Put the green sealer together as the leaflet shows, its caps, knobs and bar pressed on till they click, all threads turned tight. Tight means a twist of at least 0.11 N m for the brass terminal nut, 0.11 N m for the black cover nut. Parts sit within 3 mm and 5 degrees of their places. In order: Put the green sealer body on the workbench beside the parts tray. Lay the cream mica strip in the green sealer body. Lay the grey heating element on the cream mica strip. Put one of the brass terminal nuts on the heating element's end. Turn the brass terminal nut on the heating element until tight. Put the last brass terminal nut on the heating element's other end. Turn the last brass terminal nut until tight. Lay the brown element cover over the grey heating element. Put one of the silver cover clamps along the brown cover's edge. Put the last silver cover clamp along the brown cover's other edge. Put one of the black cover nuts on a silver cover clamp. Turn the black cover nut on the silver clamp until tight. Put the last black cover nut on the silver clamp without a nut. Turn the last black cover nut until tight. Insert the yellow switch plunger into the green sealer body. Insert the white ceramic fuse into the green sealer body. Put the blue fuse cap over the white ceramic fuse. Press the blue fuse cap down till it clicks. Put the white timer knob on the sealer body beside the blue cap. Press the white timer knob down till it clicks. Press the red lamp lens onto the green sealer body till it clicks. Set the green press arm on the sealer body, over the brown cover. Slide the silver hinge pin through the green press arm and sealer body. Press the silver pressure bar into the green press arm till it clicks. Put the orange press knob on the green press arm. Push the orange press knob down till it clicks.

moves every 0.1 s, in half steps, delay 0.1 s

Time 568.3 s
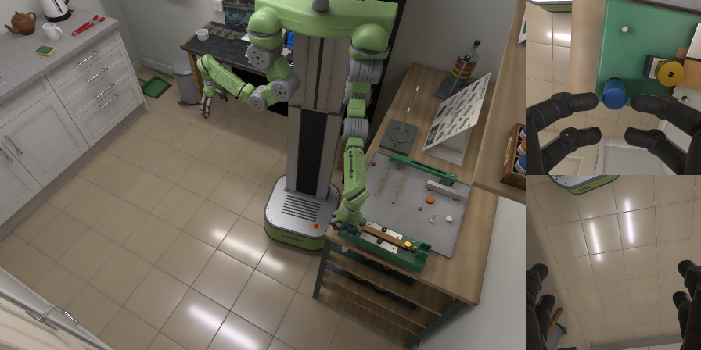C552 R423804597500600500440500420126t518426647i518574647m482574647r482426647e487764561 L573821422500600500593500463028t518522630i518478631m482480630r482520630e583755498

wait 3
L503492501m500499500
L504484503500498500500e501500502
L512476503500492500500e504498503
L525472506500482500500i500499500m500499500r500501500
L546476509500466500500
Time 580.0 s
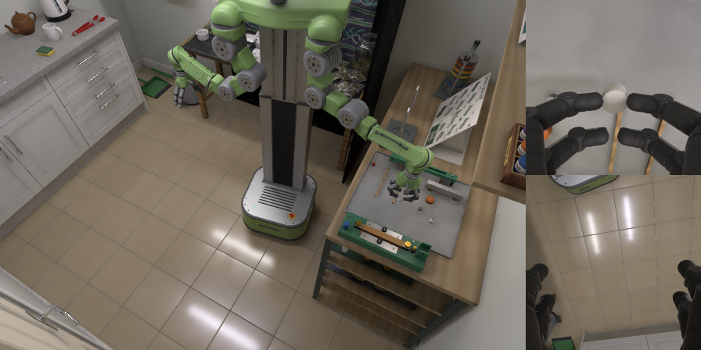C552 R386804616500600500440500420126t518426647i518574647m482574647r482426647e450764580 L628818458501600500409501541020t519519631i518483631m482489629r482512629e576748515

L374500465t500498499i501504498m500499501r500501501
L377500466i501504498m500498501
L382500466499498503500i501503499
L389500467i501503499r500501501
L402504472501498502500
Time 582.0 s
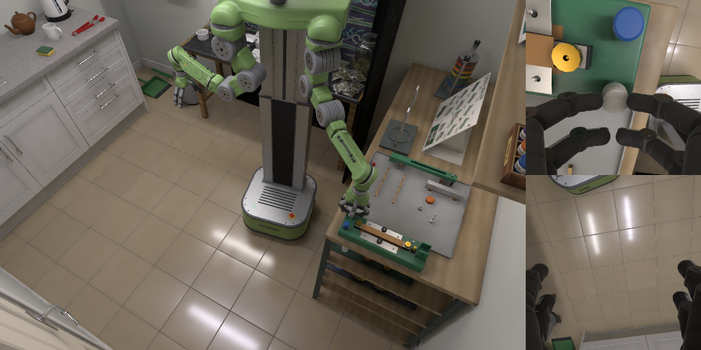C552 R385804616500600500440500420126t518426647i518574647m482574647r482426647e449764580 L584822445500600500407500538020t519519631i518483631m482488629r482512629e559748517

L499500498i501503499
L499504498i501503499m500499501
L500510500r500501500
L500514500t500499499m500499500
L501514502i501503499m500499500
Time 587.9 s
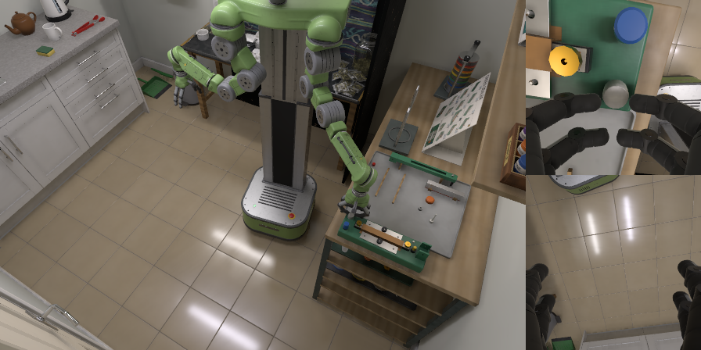C552 R385804616500600500440500420126t518426647i518574647m482574647r482426647e449764580 L584824444500600500407500538028t519523630i518479629m482484629r482516628e559749516

Lm500495502
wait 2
Lm500499500
L501502502t500501500i500499500m500498500r500502500
L501508502t500500501i500500501m500499500r500501500
L501510502
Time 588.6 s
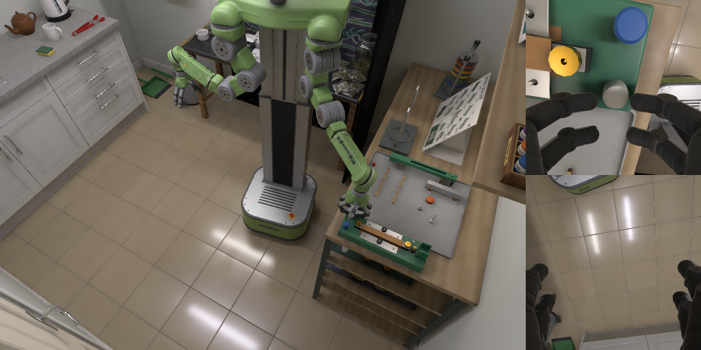C552 R385804616500600500440500420126t518426647i518574647m482574647r482426647e449764580 L584824444500600500407500538029t519522630i518478630m482478631r482522630e559749516

L501510502
hold
hold
L498500501t500498500i500502500m500501500
Lt500498499i500503499m500502499r500498500
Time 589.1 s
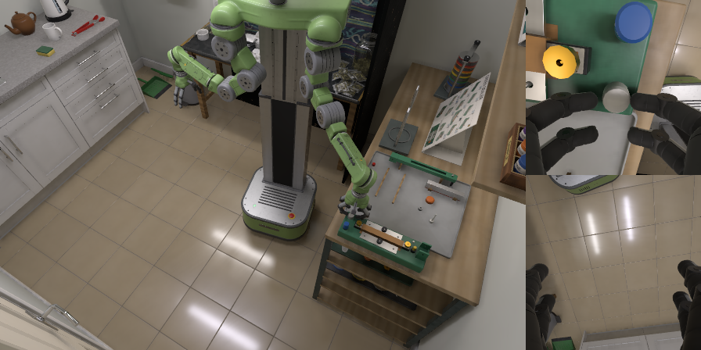C552 R385804616500600500440500420126t518426647i518574647m482574647r482426647e449764580 L584826444500600500407500538027t519522631i518478631m482478631r482522630e559750516

Lt500493497i500511495m500510496r500491496
Lt500488493i500519489m500519490r500482491
Lt500484491i500523485m500524486r500477486
Lt499476483i500533473m500528478r500472478
Lt499477484i500532474m500518487r500481487
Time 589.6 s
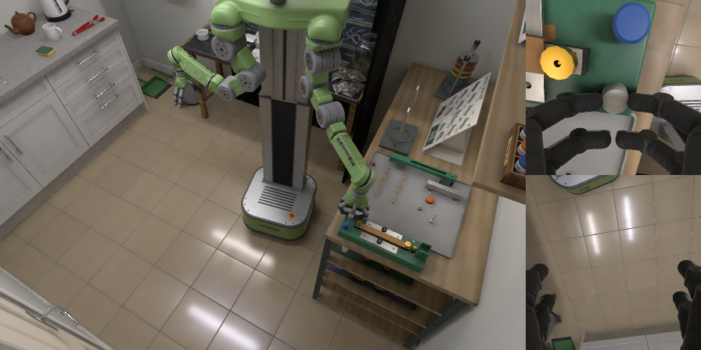C552 R385804616500600500440500420126t518426647i518574647m482574647r482426647e449764580 L584826444500600500407500538020t519519630i518483629m482494622r482507623e559750516

Lt499475483i500534473m500520488r500479487
Lt499478486i500532478m500516492r500483491
Lt499482488i500528482m500512494r500487493
L503500501t499485491i500523487m500508496r500492495
L503498501t499489493i500517490m500503498r500497498
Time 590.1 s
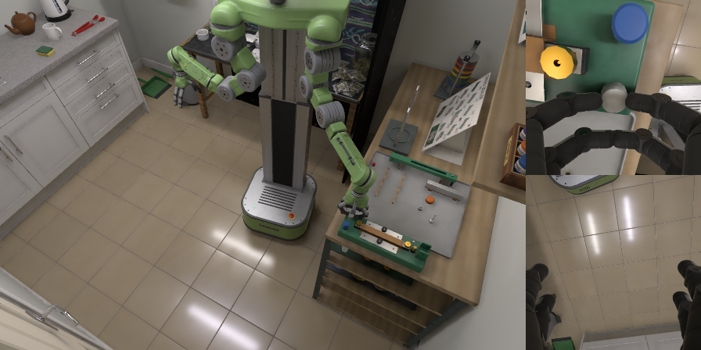C552 R385804616500600500440500420126t518426647i518574647m482574647r482426647e449764580 L584826444500600500407500538019t518518631i518483631m482495625r482506626e559750516

L503494501t500492496i500511495m500497502r500503501
Lt501494497i500508496m500494503r500505502
Lt501495497i500506497m500493503r500506502
Lt501496498i500504498m500494503r500506503
Lm500496502
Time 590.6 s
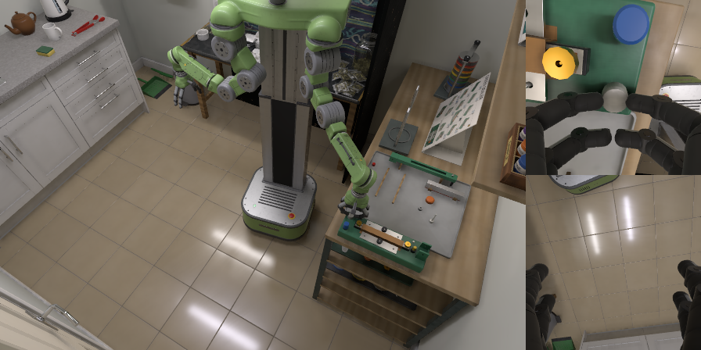C552 R385804616500600500440500420126t518426647i518574647m482574647r482426647e449764580 L584825444500600500407500538019t519518631i518483631m482488628r482512628e559749516

Lt500497498i500503498
Lt500499499i500501499m500500499r500500499
Lt499500500i500499500m500502499r500498499
Lt500501500m500501499r500499499
Lt500501500i500498501m500499500r500501500
Lt500502499i500497500m500497500r500502500
Lt500504499i500495500m500495500r500504500
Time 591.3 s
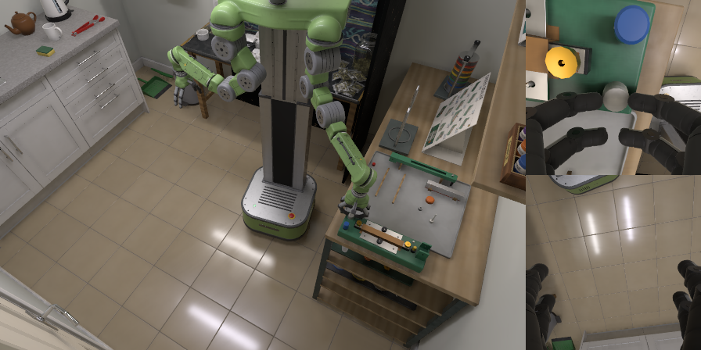C552 R385804616500600500440500420126t518426647i518574647m482574647r482426647e449764580 L584825444500600500407500538023t518521632i518482631m482486629r482514628e559749516

Lt500505499i500494500m500492501r500507501
Lt500503500i500496500m500492502r500507502
Lt500500499r500506502
Lt500499500
hold
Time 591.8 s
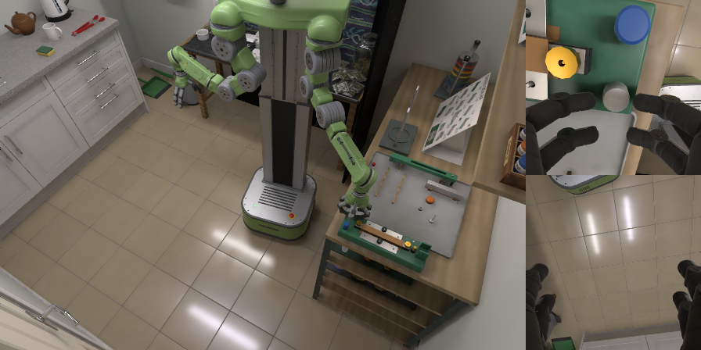C552 R385804616500600500440500420126t518426647i518574647m482574647r482426647e449764580 L584825444500600500407500538031t518524631i518476631m482477630r482523630e559749516

Lm500499500r500501500
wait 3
L501492502
L502484504500502500500
L509478509500506500500
L518476518500512500500t500499500i500501500
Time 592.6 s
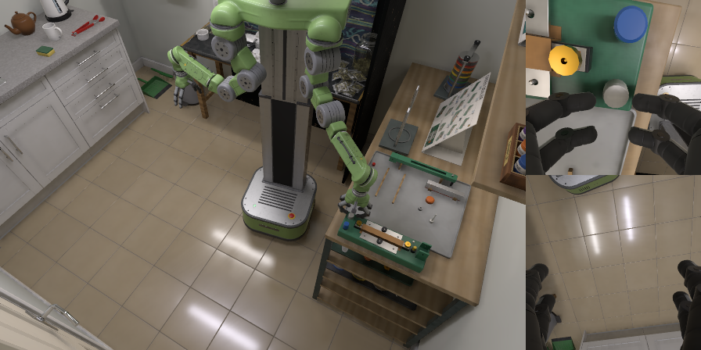C552 R385804616500600500440500420126t518426647i518574647m482574647r482426647e449764580 L585822445500600500409500540031t518524631i518476631m482477630r482523630e559748516

L535482532500522500500m500501500
L552490548500534500500m500501500
L571498564500546500500t500497499i500505498m500505499r500495499
L583504575500554500500t500498500i500502500m500502500r500498500
L590508581500558500500t500495498i500507497m500507497r500493497
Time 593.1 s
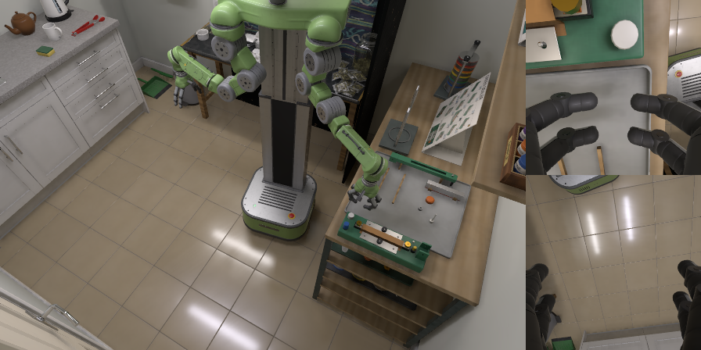C552 R385804616500600500440500420126t518426647i518574647m482574647r482426647e449764580 L599821458499600499426500567025t518521630i518480630m482480630r482520630e561750524

L594508584501562497500t500499501i500500501m500500501r500500501
L595508587501564497500t500499499i500503499m500503499r500497499
L591508592501564497500t500501501i500498502m500498502r500502502
L577508596502564499500i500498501m500498501
L563508603502564499500
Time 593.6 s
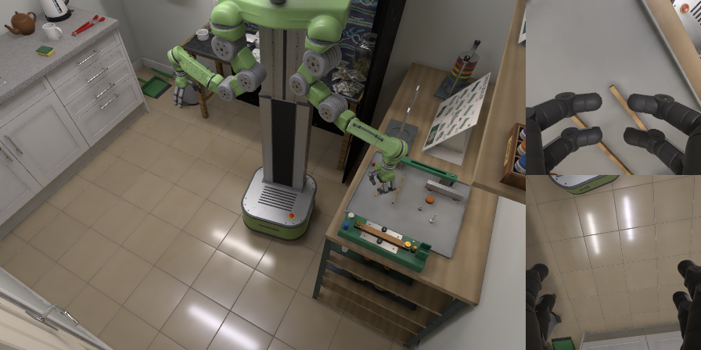C552 R385804616500600500440500420126t518426647i518574647m482574647r482426647e449764580 L622823481499600499473500596023t518520630i518481631m482481630r482519630e565754531

L542508611501564497500i500499500
L523508618501564497500
L509508616501560497500
L503508607502554499500
L498514588502544499500
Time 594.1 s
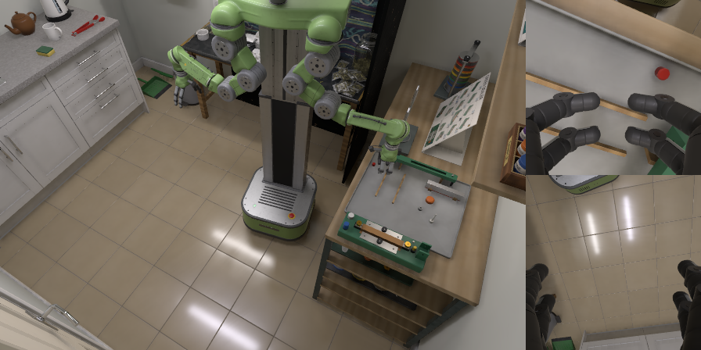C552 R385804616500600500440500420126t518426647i518574647m482574647r482426647e450764580 L628825512500600499530501595024t518520631i518480631m482480631r482520631e558757541

L498518565502534499500
L499524540502520499500
L501524520502510499500
L501522506
L501514502
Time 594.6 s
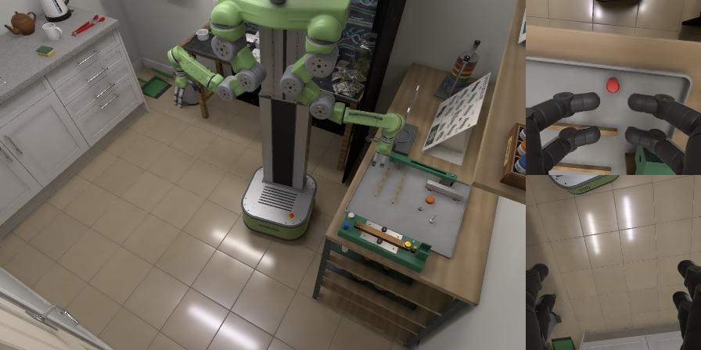C552 R385804616500600500440500420126t518426647i518574647m482574647r482426647e449764580 L628831520500600500543500590024t518520631i518480631m482480631r482520631e555760543

L500508500
hold
L500500500
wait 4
L499498498
hold
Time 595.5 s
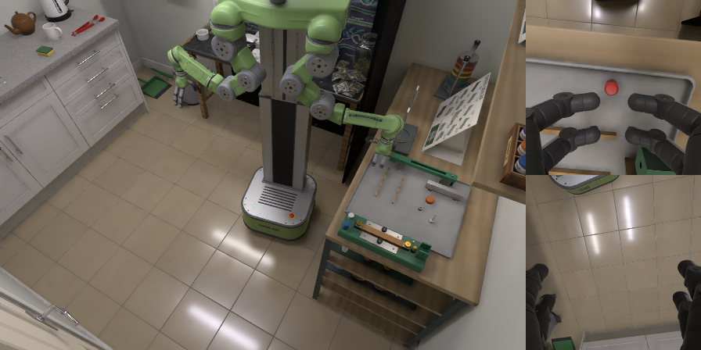C552 R385804616500600500440500420126t518426647i518574647m482574647r482426647e449764580 L628831520500600500543500590024t518520631i518480631m482480631r482520631e555761543

hold
hold
L500504500
L499510498
L499516498
L499520498
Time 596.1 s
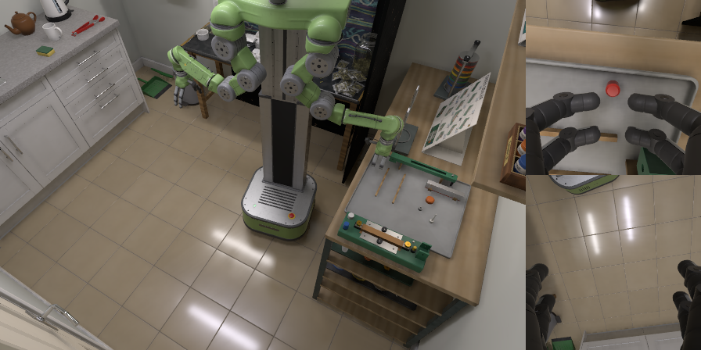C552 R385804616500600500440500420126t518426647i518574647m482574647r482426647e449764580 L628833519500600500543500590024t518520631i518480631m482480631r482520631e555761543

L499522498
L497522499
L500516500
L500510500
L500504500
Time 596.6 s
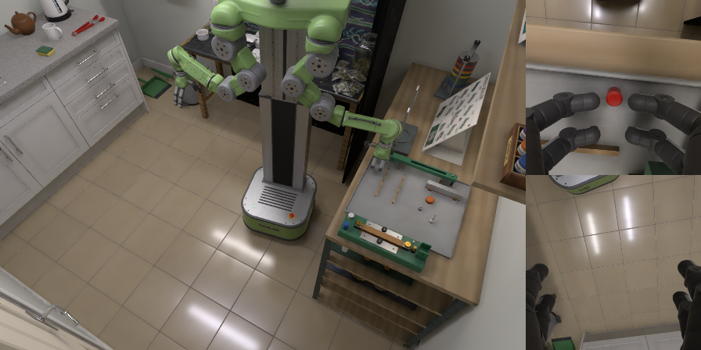C552 R385804616500600500440500420126t518426647i518574647m482574647r482426647e449764580 L628838519500600500543500590024t518520631i518480631m482480631r482520631e556763543

hold
L500500500
Lt500497500i500503500m500503500r500497500
Lt500494500i500505500m500505500r500495500
Li500505500m500505500r500495500
Lt500496500i500505500m500505500r500495500
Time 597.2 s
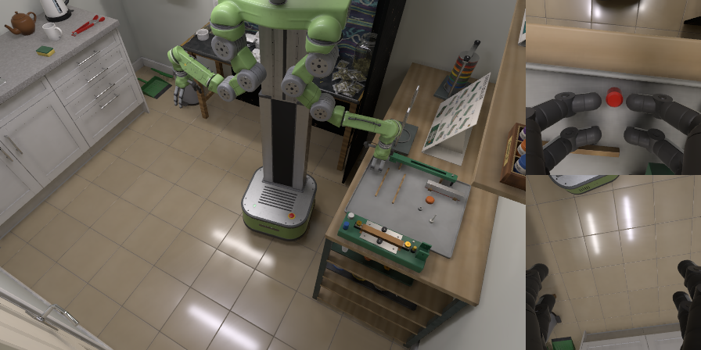C552 R385804616500600500440500420126t518426647i518574647m482574647r482426647e449764580 L628838519500600500543500590015t518515631i518484631m482484631r482516631e556763543

Lt500497500i500505500m500505500r500495500
hold
Lt500500498i500503498m500502498r500498498
Lt500499497i500505496m500503497r500497497
Lt500499498i500505497
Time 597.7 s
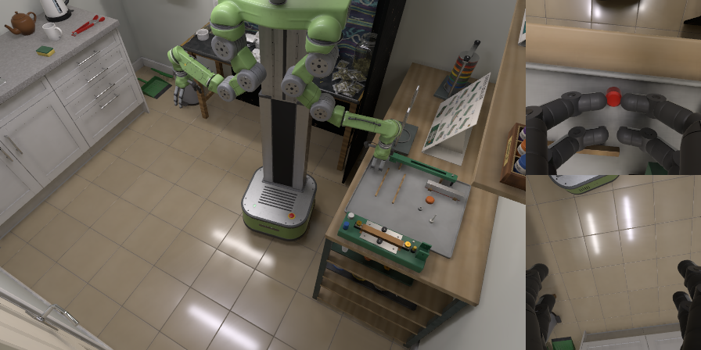C552 R385804616500600500440500420126t518426647i518574647m482574647r482426647e449764580 L628838519500600500543500590011t518514630i518487630m482489629r482511629e556763543

Lt500496499i500505499m500504499r500496499
hold
hold
Li500505498
hold
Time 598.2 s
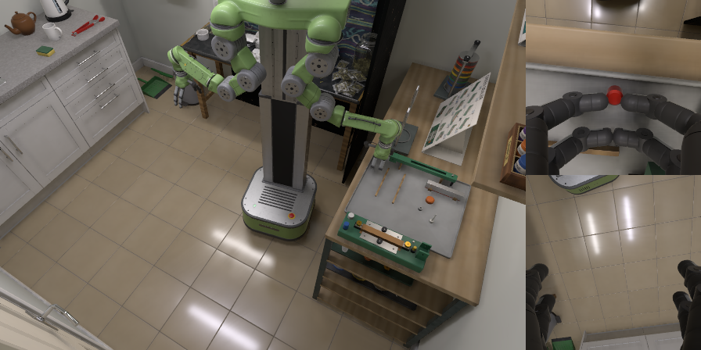C552 R385804616500600500440500420126t518426647i518574647m482574647r482426647e449764580 L628837519500600500543500590010t518514630i518487630m482492628r482507628e556763543

L500500500
L500498500
L500494500
L500486500
L500474500
L499466498
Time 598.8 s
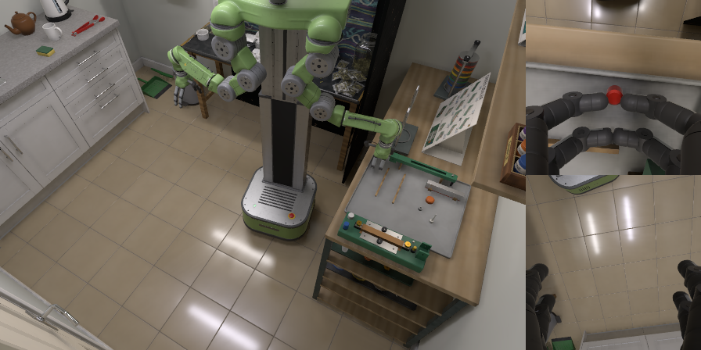C552 R385804616500600500440500420126t518426647i518574647m482574647r482426647e449764580 L628835519500600500543500590010t518513630i518487631m482492628r482507628e555762543

L500462491500504500500i500506497
L500462482501506502500
L501472462501510502500
L501484442500516500500
L502494417500524500500
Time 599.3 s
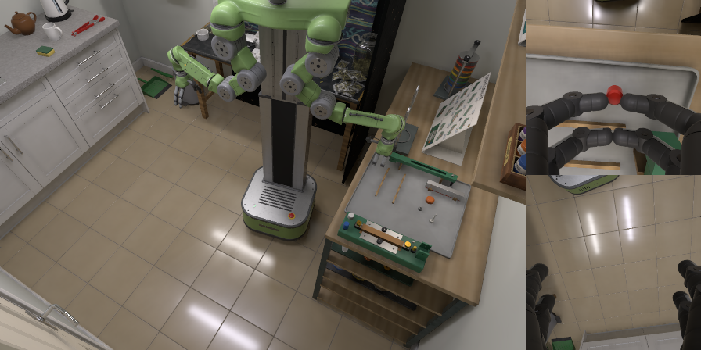C552 R385804616500600500440500420126t518426647i518574647m482574647r482426647e449764580 L628827512500600500549500587010t518513631i518487631m482492628r482507628e557759541

L501502400498528501500
L493504388498532501500
L481506387500534500500
L467506394500534500500
L457506405498532501500
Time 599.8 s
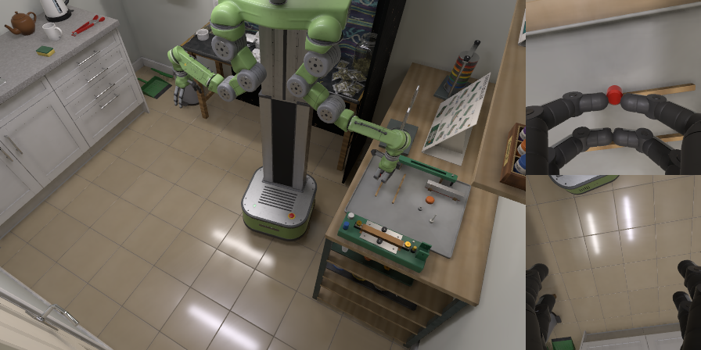C552 R386804616500600500440500420126t518426647i518574647m482574647r482426647e449764580 L625828484500600501572499570010t518513631i518487631m482492628r482507628e565759532

L453504425498526501500
L456502446497520499500
L467502465498514501500
L481500480498508501500
L491498491498504501500
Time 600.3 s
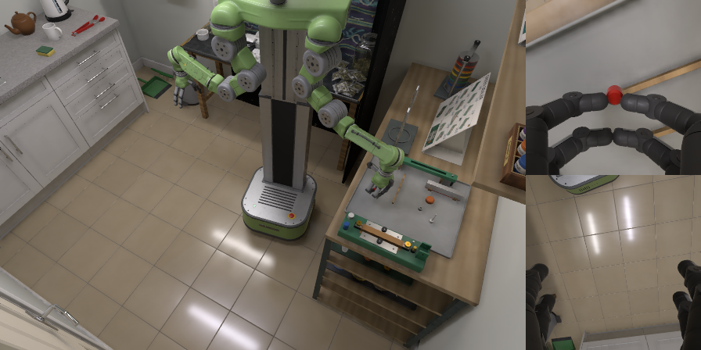C552 R385804616500600500440500420126t518426647i518574647m482574647r482426647e449764580 L615829471500600501582500557010t518513631i518487631m482492628r482507628e565759527

hold
hold
L501500502
hold
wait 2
B500508500
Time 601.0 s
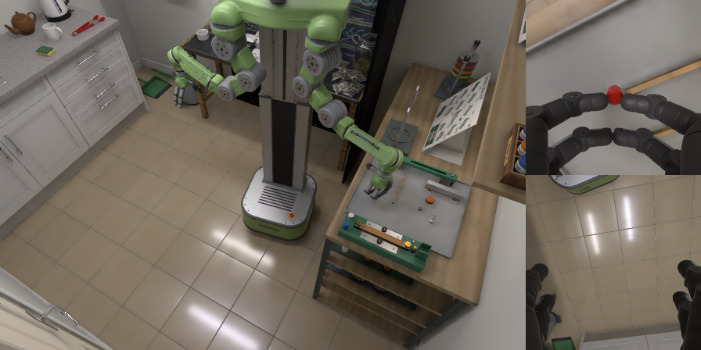C552 R385804616500600500440500420126t518426647i518574647m482574647r482426647e449764580 L615829470500600500583500556010t518513631i518487631m482492628r482507628e564759528

B500521500
B501535500
B501545500
B501552500
B501554500
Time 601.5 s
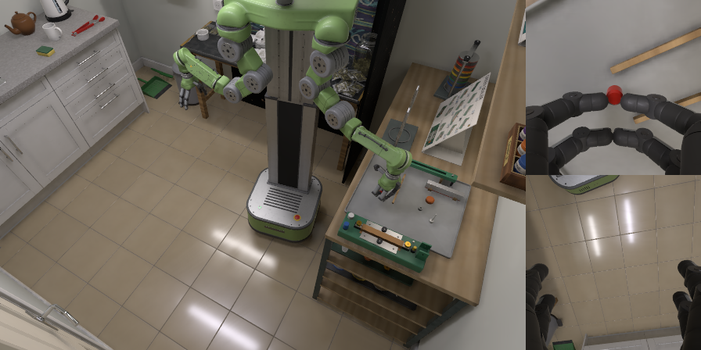C552 R399805611500600500440500420126t518426647i518574647m482574647r482426647e467764574 L629828465500600500583500556010t518513631i518487631m482492628r482507628e582759521

B501549500
B501539500
B501525499
B501511500
hold
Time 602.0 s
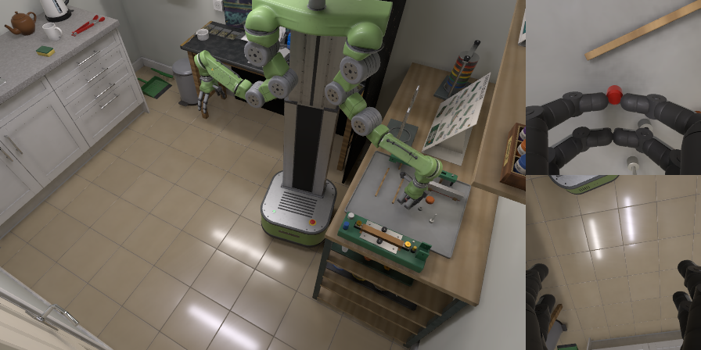C552 R420804604499600500440500420126t518426647i518574647m482574647r482426647e482764568 L649829457499600500583500556010t518513631i518487631m482492628r482507628e597759516

hold
hold
hold
hold
hold
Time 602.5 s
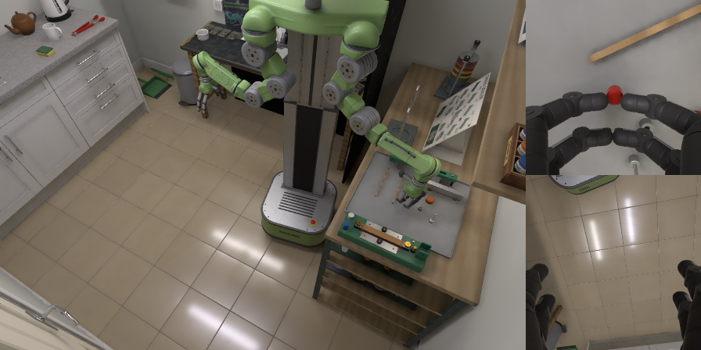C552 R418805604500600500440500420126t518426647i518574647m482574647r482426647e483764568 L648828458500600500583500556010t518513631i518487631m482492628r482507628e597759515

hold
hold
hold
L498496496500494500500
L499494489500484500500
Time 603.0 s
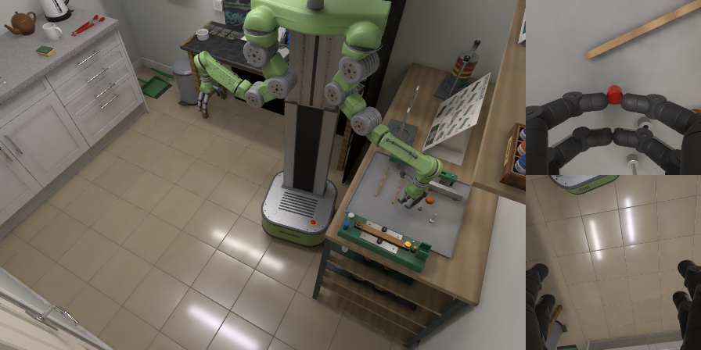C552 R419804604500600500440500420126t518426647i518574647m482574647r482426647e483764568 L648829458500600500582500558010t518513631i518487631m482492628r482507628e598759515

L498490477500468500500
L494488465500454500500
L493482452500440500500
L492478446498428501500
L491474440498420501500
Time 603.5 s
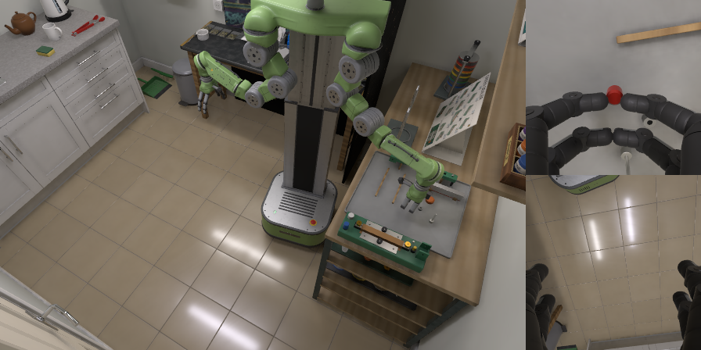C552 R419804604500600500440500420126t518426647i518574647m482574647r482426647e483764568 L647825449500600500555500584010t518513631i518487631m482492628r482507628e601755509

L491474440500416500500
L490474438500416500500
L490474438498416501500
L492474437498416501500
L491474440500416500500
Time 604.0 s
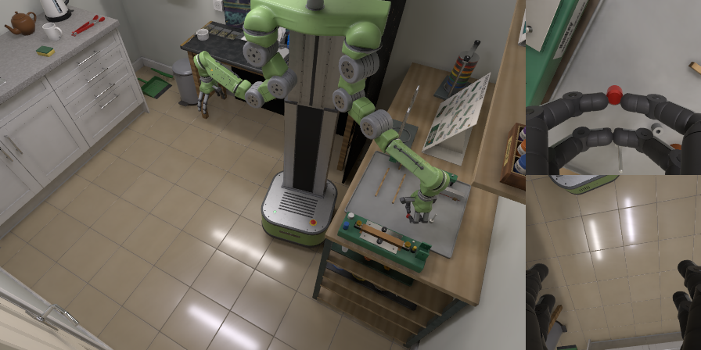C552 R419804604500600500440500420126t518426647i518574647m482574647r482426647e483764568 L645819433500600500484500599010t518513631i518487631m482492628r482507628e605747497

L491474440500418500500
L492474442498420501500
L493480448498426501500
L493488457500436500500
L494504470500454500500
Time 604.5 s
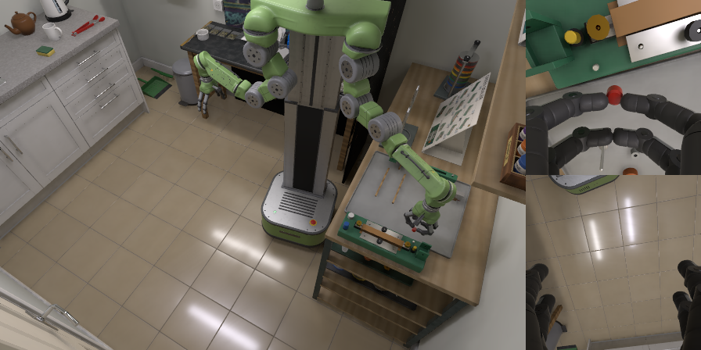C552 R419804604500600500440500420126t518426647i518574647m482574647r482426647e483764568 L643814418500600500424500565010t518513631i518487631m482492628r482507628e608738484

L497520479497470499500
L498534492497486499500
L499538498
L499532503500500500500
L501520502
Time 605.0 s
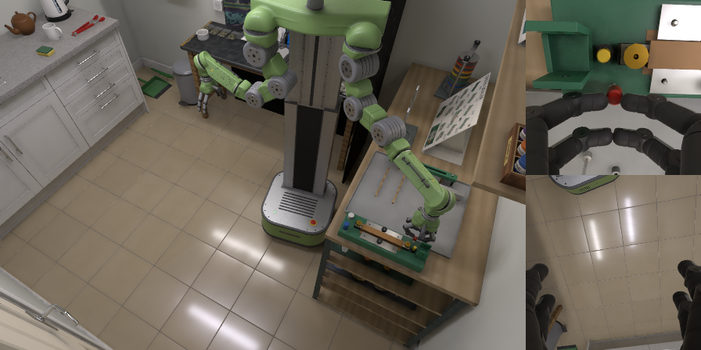C552 R419804604500600500440500420126t518426647i518574647m482574647r482426647e483764568 L642821414500600500413500549010t518513631i518487631m482492628r482507628e609740481

L500508500
L499502503
Le494546514
hold
hold
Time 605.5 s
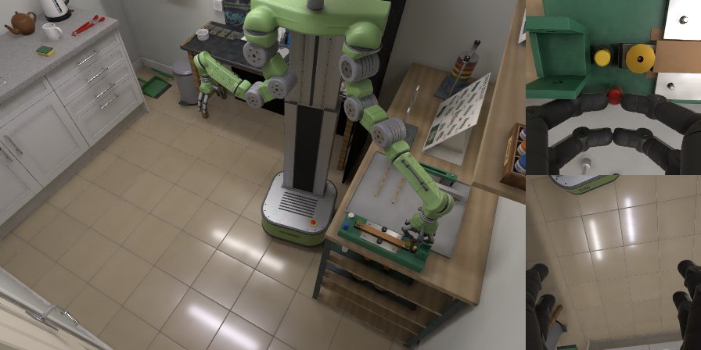C552 R419804604500600500440500420126t518426647i518574647m482574647r482426647e483764568 L642823414500600500413500549010t518513631i518487631m482492628r482507628e609741480

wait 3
L500498504
hold
hold
Le494544512
hold
hold
L501498502
hold
L503498501
L503502501
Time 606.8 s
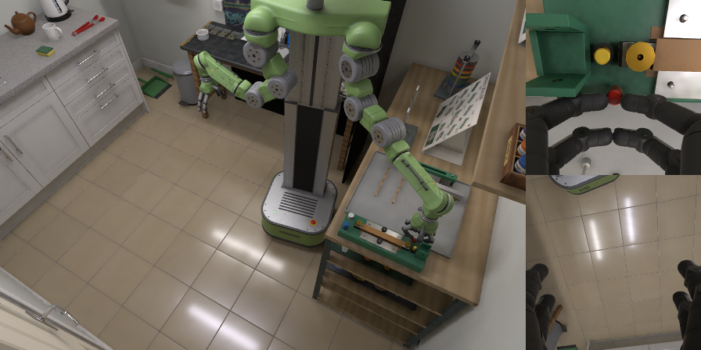C552 R419804604500600500440500420126t518426647i518574647m482574647r482426647e483764568 L643823414500600500413500549010t518513631i518487631m482492628r482507628e609741480

L504506503
L502508504t500498499i500506496
L501508502
L499506503
L499502503
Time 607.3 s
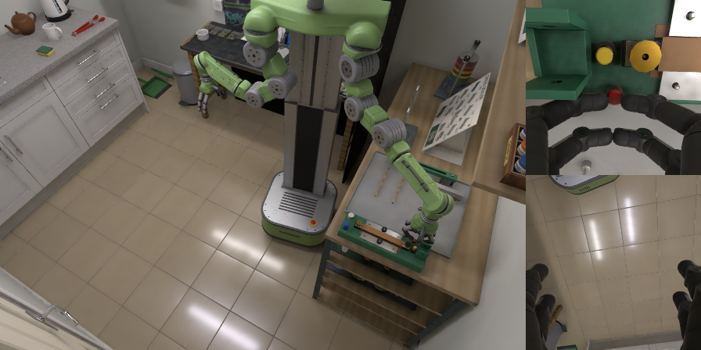C552 R419804604500600500440500420126t518426647i518574647m482574647r482426647e483764568 L643825414500600500413500549010t518514631i518488630m482492628r482507628e609742480

Lt500497498i500506497r500499499
Lt500495498i500508497m500503499r500497499
Lt500494498i500509496m500504499r500496499
L501500502t500493497i500510495m500505498r500495498e501492497
L501506502i500511494
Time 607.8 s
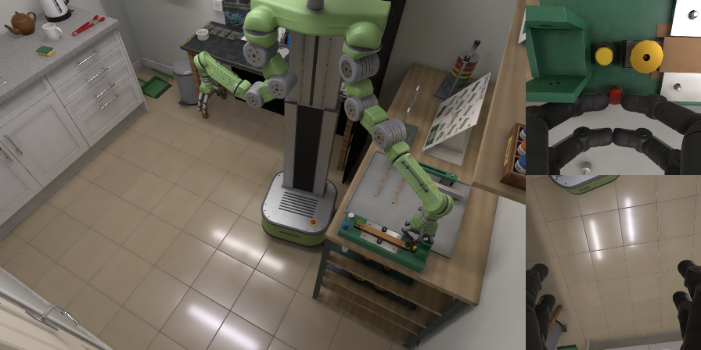C552 R419804604500600500440500420126t518426647i518574647m482574647r482426647e483764568 L643825414500600500413500549009t518513631i518488631m482494628r482506628e609741480

L499512503t500493496i500512493m500505497r500495497
L499522503m500506497r500494497
L499532503t500492496i500513493m500507496r500493496
L497540504t500491497i500514493
L497544504i500512495m500506496r500494496
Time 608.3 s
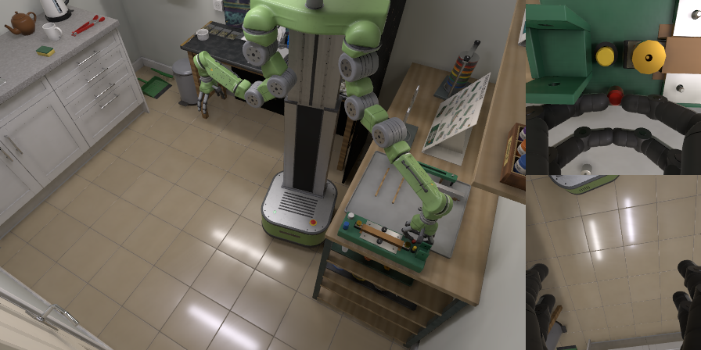C552 R418805605500600500440500420126t518426647i518574647m482574647r482426647e483764568 L643826414500600498413501550010t518514629i518488629m482494628r482506628e610742479

L499542503t500494500i500508499m500502499r500498499
L499536503t500495501i500507500m500501500r500499500
L499522503
L499508503
L499500503
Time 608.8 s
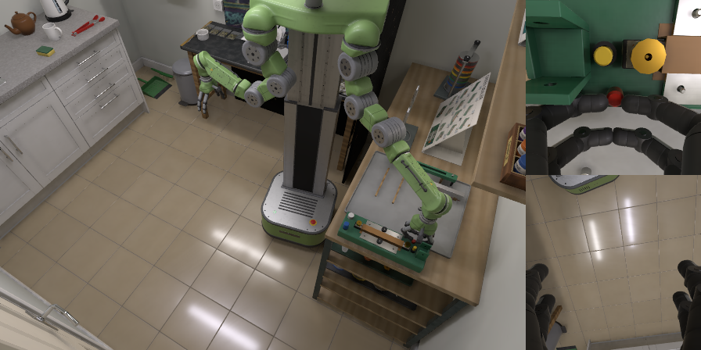C552 R419805604500600500440500420126t518426647i518574647m482574647r482426647e483764568 L643827414500600498413501550010t518514629i518488629m482493629r482506629e610742480

L499492503
L499490503
L498490501i500507497
Li500507496
Lt500496497
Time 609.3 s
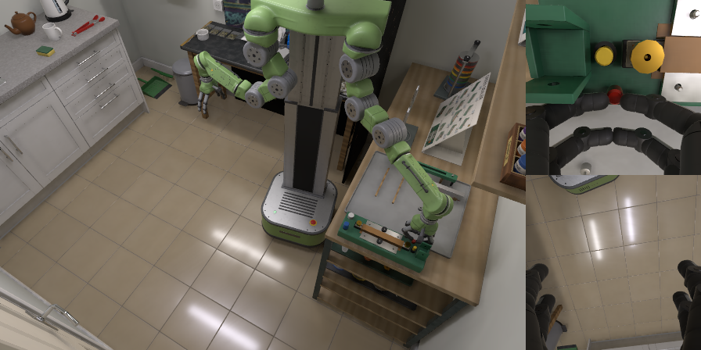C552 R419804603500600500440500420126t518426647i518574647m482574647r482426647e483764568 L643826414500600500413500549009t518513631i518488632m482493629r482506629e609741480

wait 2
Lt500497498i500505497m500501500r500499500
Lt500499499i500502499m500501500
Lt500501500i500499500m500499500r500501500
Lt500502500i500498500m500499500r500501500
Lt500502500i500497500m500498500r500502500
L498498505t500502500i500497500m500497500r500503500
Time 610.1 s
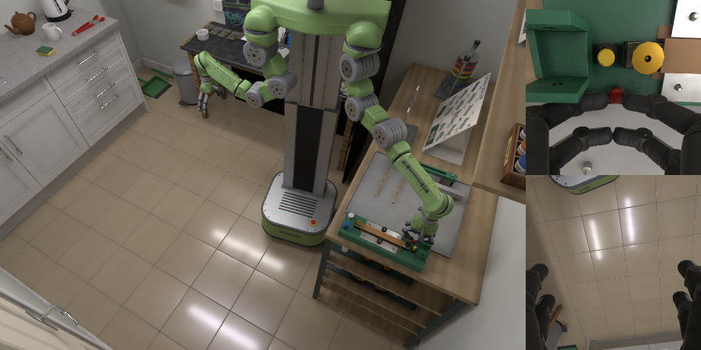C552 R419804604500600500440500420126t518426647i518574647m482574647r482426647e483764568 L643825414500600500413500549013t518515632i518486632m482492629r482508629e609740480

Lt500505499i500494499m500491500r500510500
Lt500504499m500491501r500509501
Lt500502499i500497499r500507501
Lr500504501
hold
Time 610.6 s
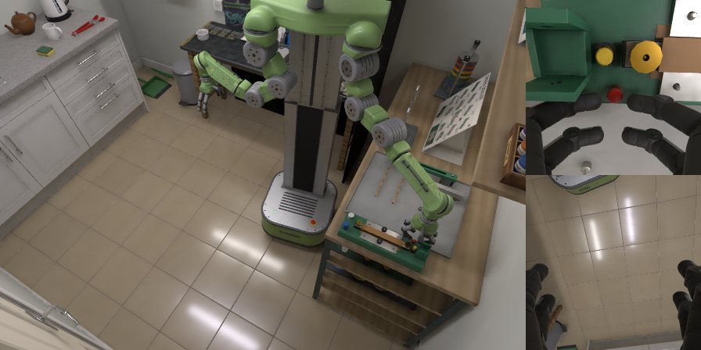C552 R419804604500600500440500420126t518426647i518574647m482574647r482426647e483764568 L643825414500600500413500549021t518519631i518482631m482482630r482518630e609740480

hold
Lm500499500
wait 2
L499490503
L499482503e496502506
L499468503
L499458503
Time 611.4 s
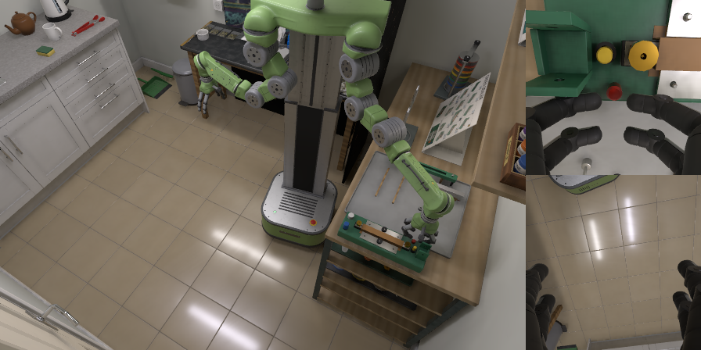C552 R419804604500600500440500420126t518426647i518574647m482574647r482426647e483764568 L643820414500600500413500549021t518519631i518482631m482482630r482518631e609740481

L502450508500496500500
L503454516500492500500t500501500i500498500m500498500r500502500
L510464535500486500500
L517478554500476500500t500502500i500497500m500497500r500503500
L525494579501464502500t500503500
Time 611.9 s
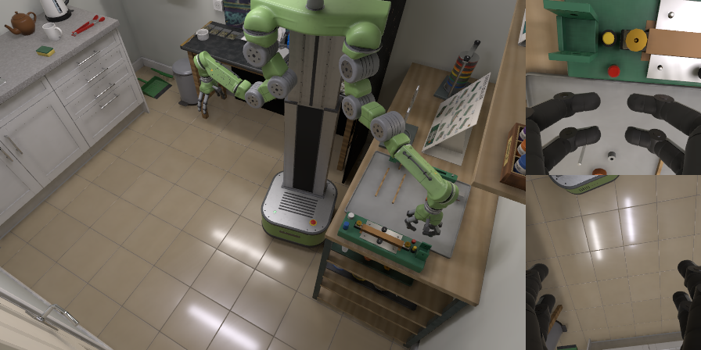C552 R419804604500600500440500420126t518426647i518574647m482574647r482426647e483764568 L646812422501600499407501537025t518520631i518479631m482479630r482521631e608737487

L532506598501456502500i500498500m500498500r500502500
L535512614500448500500t500504500i500496500m500496500r500504500
L538512619500444500500t500502500i500498500m500498500r500502500
L539510623503442501500t500504500i500495500m500495500r500505500
L540512625503442501500t500501500i500498500m500498500r500502500
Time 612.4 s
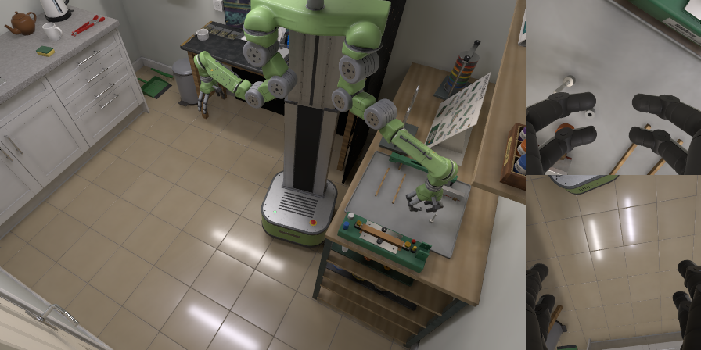C552 R419804604500600500440500420126t518426647i518574647m482574647r482426647e483764568 L654814449500600499400500495033t518524631i518476631m482476630r482524631e605739507

L538514626502442499500t500503500i500496500m500496500r500504500
L538514626502442499500
L540512625502442499500t500502500
L540512625503442501500
L539512621503444501500
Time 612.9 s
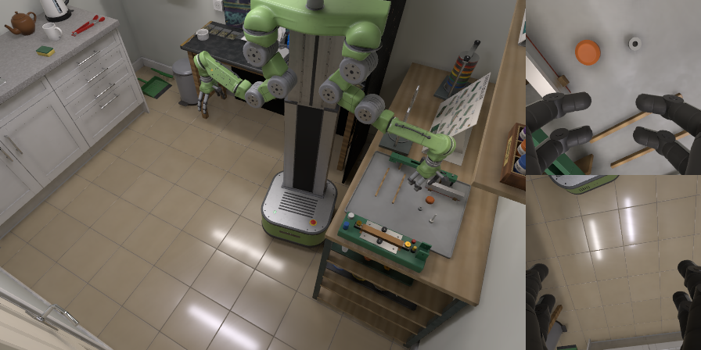C552 R419804604500600500440500420126t518426647i518574647m482574647r482426647e483764568 L664817481500600499416499445039t518528631i518472631m482472631r482528631e599748522

L538512615502446499500
L535514605502450499500
L531514592502456499500
L523516567502468499500
L516518543502480499500
